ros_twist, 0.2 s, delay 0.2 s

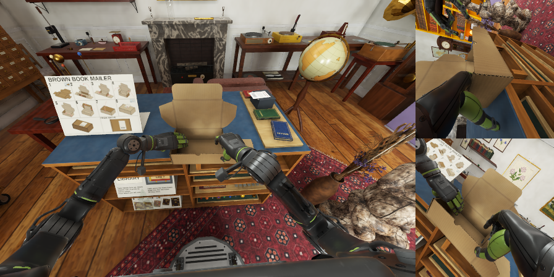R 437 -76 960, 40 19 -90, 85 28 44, 32, tips 15 15 125, 15 79 126, 6 43 74, -10 40 66, -21 39 59. L 548 127 869, 60 -9 -80, -3 99 -13, 96, tips 15 12 123, 21 -104 125, 4 -106 125, -13 -106 122, -28 -101 104. Base. Head -4 47. Camera 101 -5 1393, 68 -5 -73, -7 -100 0

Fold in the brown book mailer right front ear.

right_twist: {linear: {x: 0.097, y: -0.095, z: -0.013}, angular: {x: -0.14, y: 0.53, z: -0.34}}
right_gripper: {position: 0.032}
right_thumb: {thumb_x: 0.000, thumb_y: 0.000, thumb_z: 0.000}
right_index: {index_x: 0.000, index_y: 0.000, index_z: 0.000}
right_middle: {middle_x: 0.000, middle_y: 0.000, middle_z: 0.000}
right_ring: {ring_x: 0.000, ring_y: 0.000, ring_z: 0.000}
right_little: {little_x: 0.000, little_y: 0.000, little_z: 0.000}
left_twist: {linear: {x: -0.004, y: -0.012, z: 0.002}, angular: {x: 0.17, y: 0.53, z: 0.00}}
left_gripper: {position: 0.096}
left_thumb: {thumb_x: 0.000, thumb_y: 0.000, thumb_z: 0.000}
left_index: {index_x: 0.000, index_y: 0.000, index_z: 0.000}
left_middle: {middle_x: 0.000, middle_y: 0.000, middle_z: 0.000}
left_ring: {ring_x: 0.000, ring_y: 0.000, ring_z: 0.000}
left_little: {little_x: 0.000, little_y: 0.000, little_z: 0.000}
cmd_vel: {linear: {x: 0.000, y: 0.000}, angular: {z: 0.00}}
head: {pan: 0.00, tilt: 0.00}
